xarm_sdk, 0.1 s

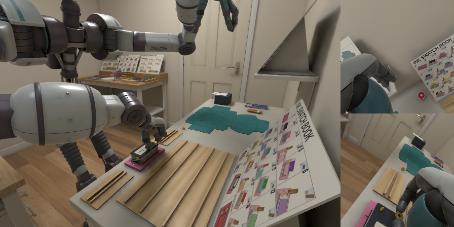R 527 10 46, 0 12 -99, 0 99 12, 4, tips 24 40 133, 27 74 135, 9 54 93. L 660 239 496, 0 0 -100, -100 0 0, 119, tips 22 14 152, 30 -130 154, 6 -130 154. Base. Camera 906 -455 412, -51 78 -36, 84 54 -2
right.set_servo_cartesian([526.8, 9.6, 46.0, 172.9, 0.0, 179.9])
right.set_gripper_position(25)
right.move_thumb(24.2, 40.2, 132.9)
right.move_index(27.0, 73.9, 135.4)
right.move_middle(8.7, 54.4, 92.7)
left.set_servo_cartesian([659.5, 239.4, 495.9, 180.0, -0.1, -90.0])
left.set_gripper_position(850)
left.move_thumb(21.5, 13.6, 151.9)
left.move_index(29.9, -129.7, 153.6)
left.move_middle(5.8, -130.2, 154.5)
base.move(0.0, 0.0, 0.0)

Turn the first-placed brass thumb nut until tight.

right.set_servo_cartesian([526.3, 9.5, 45.0, 172.9, -0.1, 179.9])
right.set_gripper_position(2)
right.move_thumb(26.1, 54.9, 125.9)
right.move_index(29.4, 61.3, 127.8)
right.move_middle(8.7, 53.8, 89.2)
left.set_servo_cartesian([659.8, 239.6, 495.7, 179.9, -0.1, -90.0])
base.move(0.1, 0.2, 0.0)
